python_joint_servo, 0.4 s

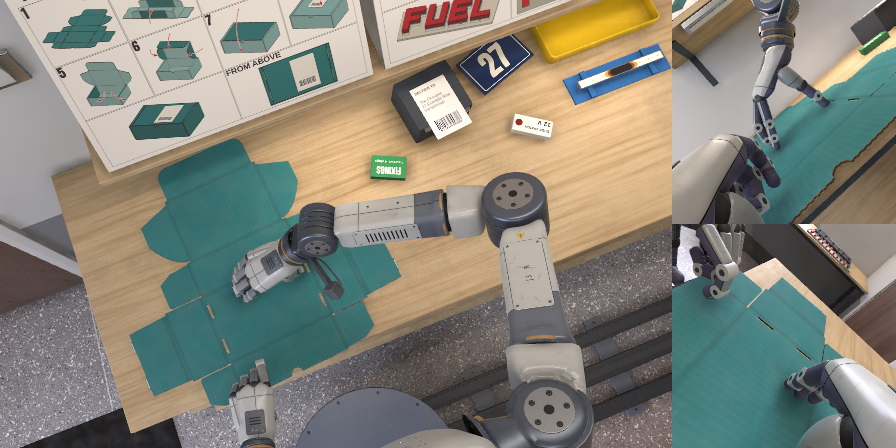R joints 62 32 -93 92 86 -39 -35, 470 -5 15, 2 4 -100, 5 100 4, 96, tips 15 -13 123, 21 106 124, 5 105 126, -13 107 122, -28 104 102. L joints -41 16 -20 125 -18 -15 18, 318 93 2, 47 -18 -86, -80 31 -50, 25, tips 17 -19 106, 17 -75 108, 6 -44 74, -10 -40 66, -22 -40 60. Torso joints 794. Base. Camera 220 -25 1332, 22 -11 -97, -48 -87 -1
right.servo_j([1.079, 0.550, -1.625, 1.609, 1.496, -0.672, -0.603])
right.gripper.move(0.096)
right.move_thumb(0.015, -0.013, 0.123)
right.move_index(0.021, 0.106, 0.124)
right.move_middle(0.005, 0.105, 0.126)
right.move_ring(-0.013, 0.107, 0.122)
right.move_little(-0.028, 0.104, 0.102)
left.servo_j([-0.715, 0.281, -0.353, 2.181, -0.317, -0.263, 0.308])
left.gripper.move(0.025)
left.move_thumb(0.017, -0.019, 0.106)
left.move_index(0.017, -0.075, 0.108)
left.move_middle(0.006, -0.044, 0.074)
left.move_ring(-0.010, -0.040, 0.066)
left.move_little(-0.022, -0.040, 0.060)
torso.move(0.794)
base.move(0.000, 0.000, 0.000)

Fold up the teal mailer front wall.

right.servo_j([1.071, 0.523, -1.642, 1.567, 1.491, -0.689, -0.602])
right.move_thumb(0.016, -0.009, 0.124)
right.move_middle(0.002, 0.112, 0.126)
left.servo_j([-0.648, 0.299, -0.368, 2.181, -0.286, -0.328, 0.311])
left.gripper.move(0.024)
left.move_thumb(0.017, -0.020, 0.107)
left.move_little(-0.021, -0.040, 0.059)
torso.move(0.793)
